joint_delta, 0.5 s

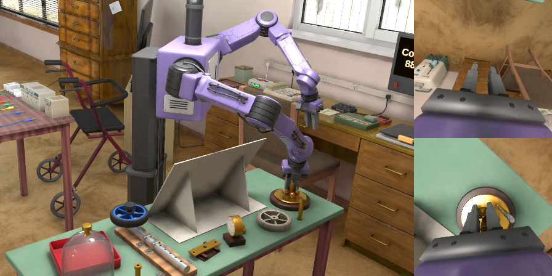R joints 82 20 60 84 87 49 -57, 463 -9 50, -7 31 -95, 98 20 0, 19. L joints 125 35 38 106 73 71 -88, 527 244 232, 20 23 -95, -76 64 -1, 26. Torso joints 833. Base. Camera 408 -1773 884, -15 92 -35, 98 18 6

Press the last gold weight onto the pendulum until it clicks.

R491493500485503499493481 L497498501492504500494500 T499 B500500500
